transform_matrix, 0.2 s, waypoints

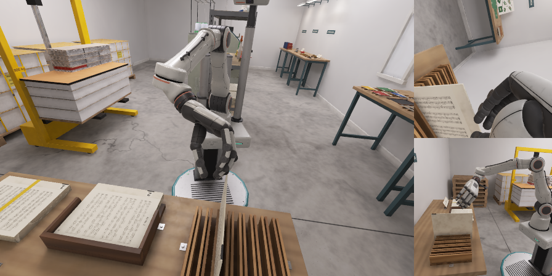R 702 -160 273, 63 -11 -77, 19 98 2, 14, tips 21 49 176, 30 83 178, 6 84 178, -18 85 172, -40 87 155. Camera 1087 -243 616, -85 15 -51, 14 99 5
matrix: -0.749 0.194 0.633 0.702 0.163 0.981 -0.108 -0.160 -0.642 0.022 -0.766 0.273; gripper: 0.014; thumb: 0.021 0.049 0.176; index: 0.030 0.083 0.178; middle: 0.006 0.084 0.178; ring: -0.018 0.085 0.172; little: -0.040 0.087 0.155

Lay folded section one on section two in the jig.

matrix: -0.729 0.251 0.636 0.726 0.254 0.963 -0.089 -0.130 -0.635 0.097 -0.766 0.272; middle: 0.006 0.085 0.178
